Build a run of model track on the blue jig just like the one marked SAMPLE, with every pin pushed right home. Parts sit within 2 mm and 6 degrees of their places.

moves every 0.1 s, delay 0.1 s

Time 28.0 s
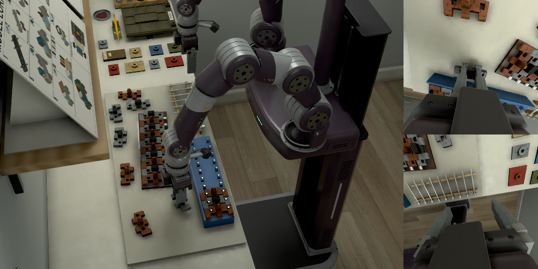C547 R486800619501600500478500598094e525685616 L480819493500600500470500595021e519705506

L522478509501544499500
L525490511500552499500
L527496512500556500500
L528499512500557500500
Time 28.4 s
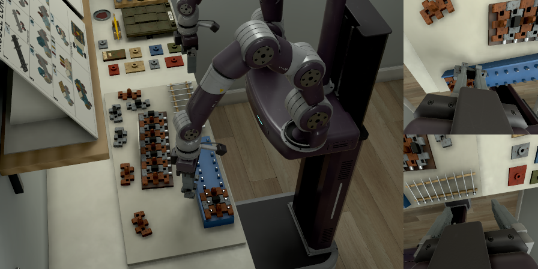C547 R486800619501600500478500598094e525685616 L488809496500600500528500596021e529696509

L527499511500555500500
L524499510500549499500
Re501500500 L520499509500542499500e507493504
L514503506500529500500
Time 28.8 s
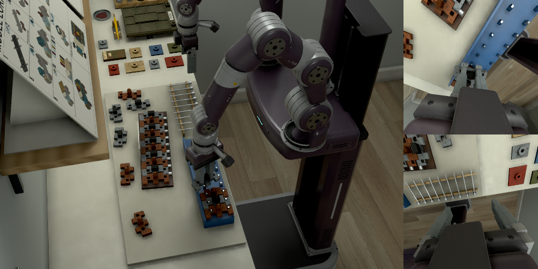C547 R486800619501600500478500598094e525685616 L499808501500600500588500548021e536693512

L509506503500517500500
L504505501
hold
L501500500500500500500
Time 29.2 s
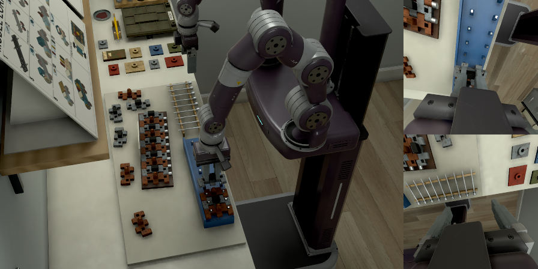C547 R486800619501600500478500598094e525685616 L503810503500600500598500521021e536692513

hold
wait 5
L500503500
L500507501
L500512501
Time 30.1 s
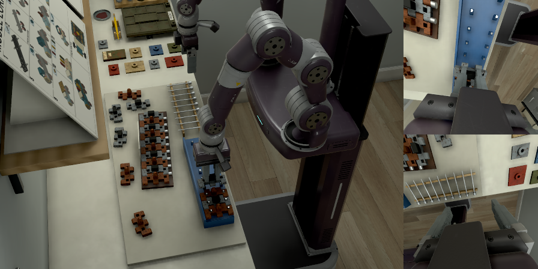C547 R486800619501600500478500598094e525685616 L503812503501600500598500521021e535693512

L501516500
L501515500
L501510500
hold
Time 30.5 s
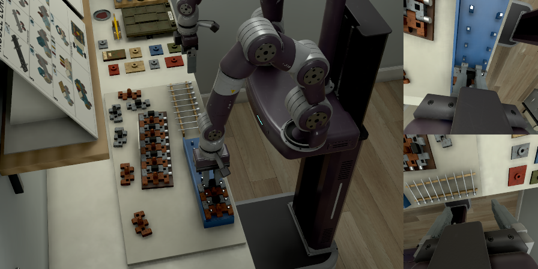C547 R486800619501600500478500598094e525685616 L503818503501600500598499521021e530696511

L501501500500500500510
L501500500500500500509
hold
hold
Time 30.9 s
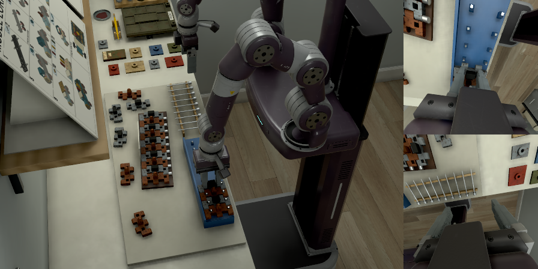C547 R486800619501600500478500598094e525685616 L503818503501600500598499521030e529697511

L501498500
L501491500
L500483499
L495476497500495500500
L488475493500487500500
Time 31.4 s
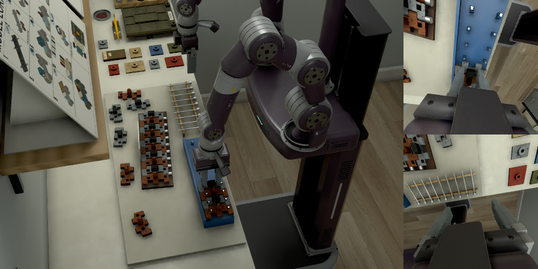C547 R486800619501600500478500598094e525685616 L503815503501600500598500521030e532695512

L475483486500475500500
L464494479500463500504
L453500473500453500500
L447500470500447500500
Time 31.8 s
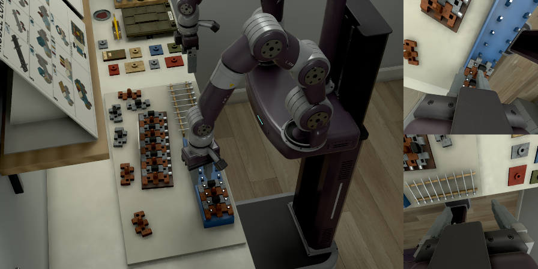C547 R486800619501600500478500598094e525685616 L493808498500600500586500552031e531694510

L444500469499444500500
L445500469499444500500
L447500470499446501500
L451502472499450501500
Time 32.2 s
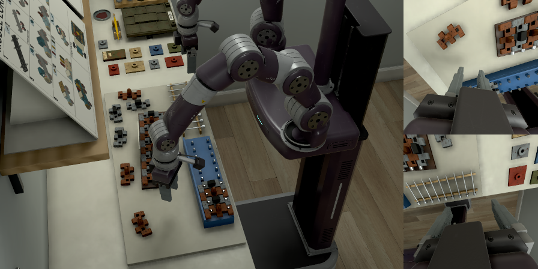C547 R486800619501600500478500598094e525685616 L471808485502600500525499597034e518704503

L461512477499460501500
L473523484499472502500
L486525492499485502500
L494521497500494502500
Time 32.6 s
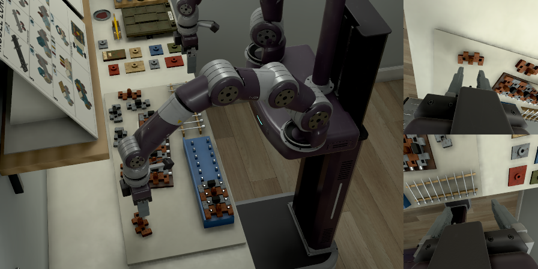C547 R486800619501600500478500598094e525685616 L454813475501600500467500594034e507717497

L499512500
hold
L501499501499500500500
hold
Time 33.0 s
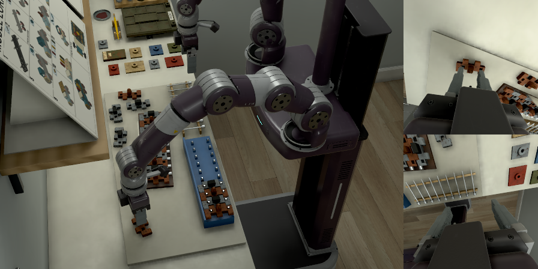C547 R486800619501600500478500598094e525685616 L453819474500600501462499592034e505722496

hold
hold
L501502500
L502506500
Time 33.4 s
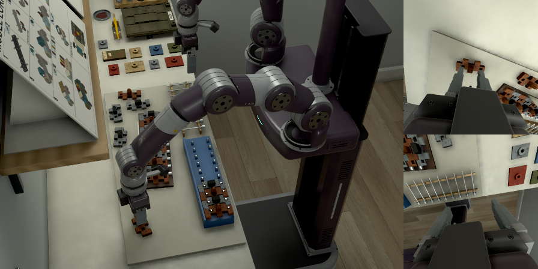C547 R486800619501600500478500598094e525685616 L453819474500600500462500592034e505722496

L502513501
L502516501
L501513500
L501506500500500501466
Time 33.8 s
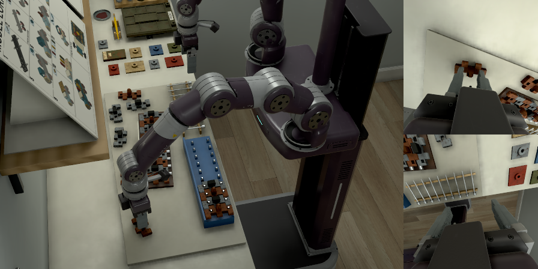C547 R486800619501600500478500598094e525685616 L453825474501600500462500592034e504724496

hold
hold
hold
L500498500
L501491500
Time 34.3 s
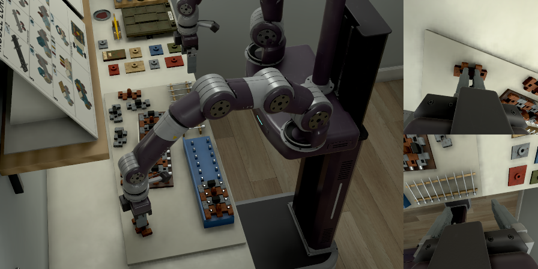C547 R486800619501600500478500598094e525685616 L453826474500600500462500592013e504725495

L503481502500503500500
L511469508500510500500
L521463515500520500500
L533469524500533500500
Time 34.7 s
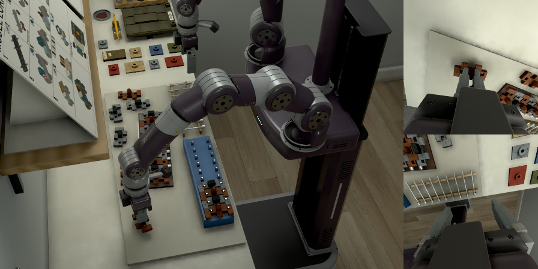C547 R486800619501600500478500598094e525685616 L454819475499600500467500594013e506720497

L544482532500544499500
L551493537500551499500
L555497539501555498500
L556499539501557498500
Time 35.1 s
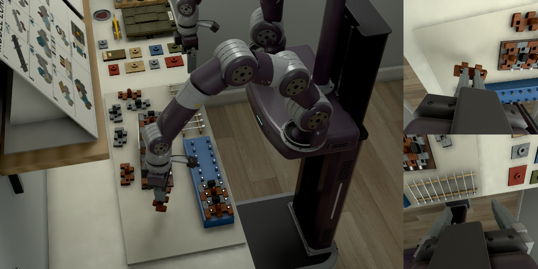C547 R486800619501600500478500598094e525685616 L470811487498600499524501597013e518704504

L555499539501556499500
L551500536500551499500
L545500531500545499500
L533500522501532499500
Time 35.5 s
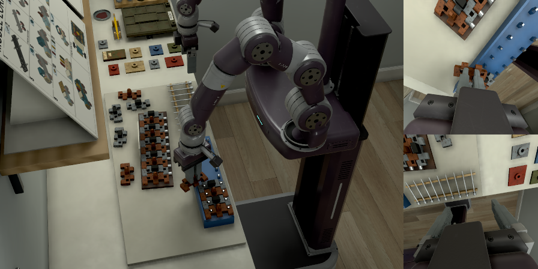C547 R486800619501600500478500598094e525685616 L492810503499600500585501552013e530695513

L521499514501521499500
L510499507501510499500
hold
hold
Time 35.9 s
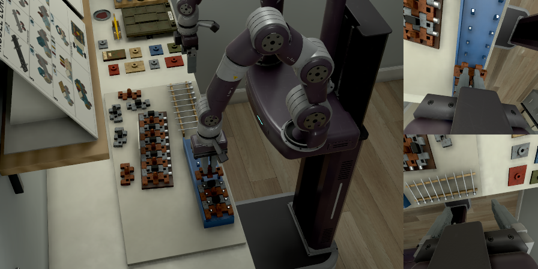C547 R486800619501600500478500598094e525685616 L501810510500600500598500521013e535693516

L501500500
hold
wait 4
L501502500
L501507500
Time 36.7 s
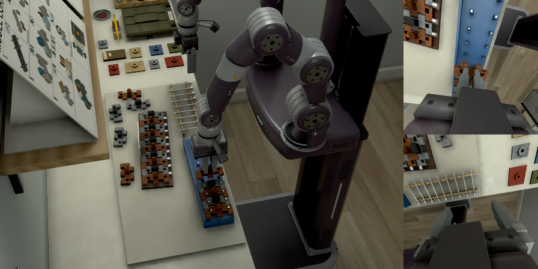C547 R486800619501600500478500598094e525685616 L501811510500600501598500521013e535693516

L501513500
L501516500
L501514500
L501509500
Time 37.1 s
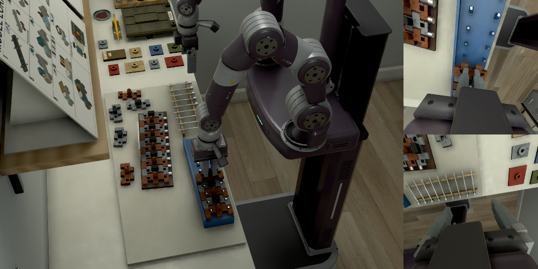C547 R486800619501600500478500598094e525685616 L501815510501600501598499521013e531696515

L501504500
L501501500500500500517
hold
hold
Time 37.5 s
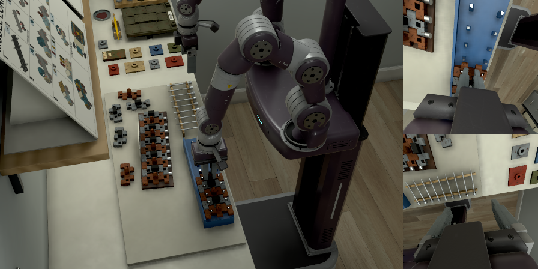C547 R486800619501600500478500598094e525685616 L501818510500600501598499521017e529697515

hold
L501498500
L501491500
L501482500
L500468500
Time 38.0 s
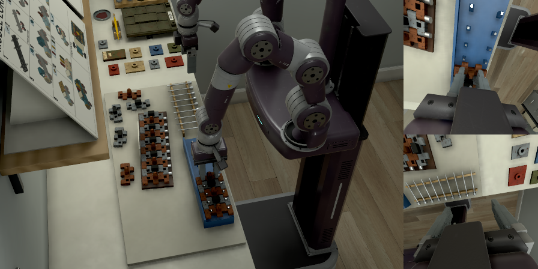C547 R486800619501600500478500598094e525685616 L501817510501600501598499521030e530697515

L497460500500498500500
L486465503500490500500
L472478505500480499504
L454490508500468499500
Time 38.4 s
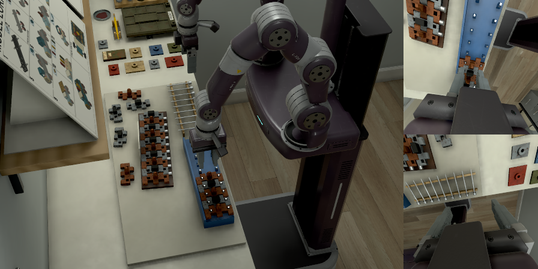C547 R486800619501600500478500598094e525685616 L499803511500600500596500526030e539690517

L439497510500459500500
L432500512500454500500
L430500513500453500500
L430500513500452501500
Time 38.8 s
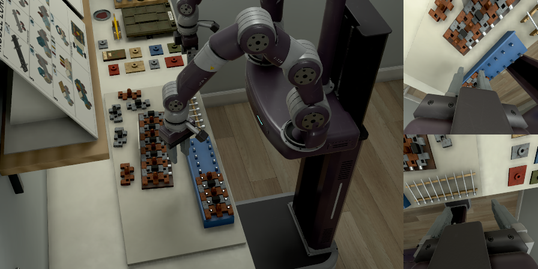C547 R486800619501600500478500598094e525685616 L476801514501600500569499572034e526696519

L433500512500454502500
L451502509500466502500
L471505505500480501500
L481505503500487501500
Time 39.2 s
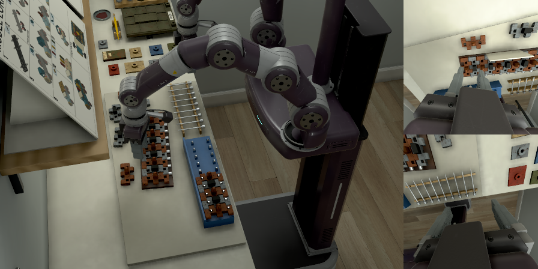C547 R485800619501600500478500598094e525685616 L450801519501600500515500599034e509708520

L483504503500488502500
L490504502500492502500
L496502501
Le496497499
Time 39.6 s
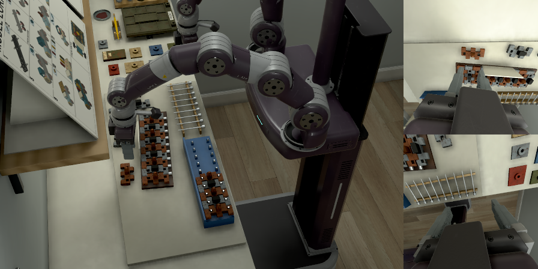C547 R486800619501600500478500598094e525685616 L443803520500600500498500600034e504714521

Le496496499
L501500499500500500500
L501500499
hold
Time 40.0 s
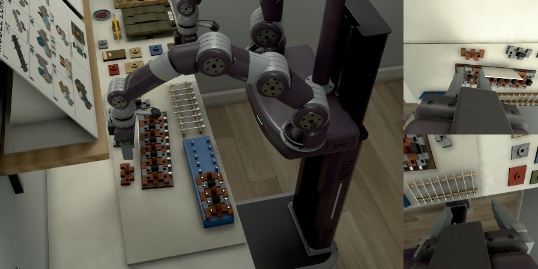C547 R486800619501600500478500598094e525685616 L443803520500600500498500600034e504714521

hold
hold
L502499499
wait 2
L500501500
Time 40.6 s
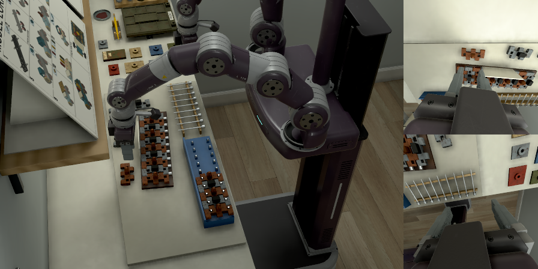C547 R486800619501600500478500598094e525685616 L443804520500600500498500600034e504714521

L496510500500497500500
L492522501500493500500
L492536502500493500500
L494545501500495500500
